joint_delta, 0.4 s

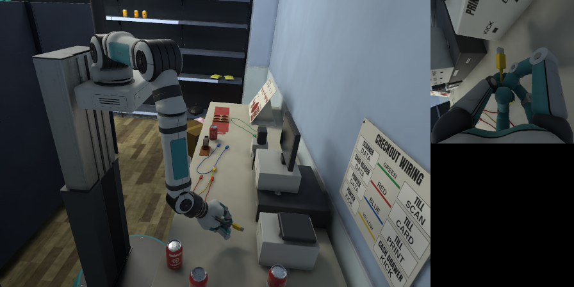R joints 46 79 93 95 46 45, 531 -226 63, 63 38 -68, -77 19 -60, 18, tips 0 22 113, 19 -10 106, 5 1 142, 15 -19 83, -3 -5 144. Torso joints 981. Base. Camera 507 -940 760, -5 88 -46, 99 9 5

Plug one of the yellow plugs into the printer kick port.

R478478530550447378505t500504496i500500499m488490489r498501510l513508490 B500500500
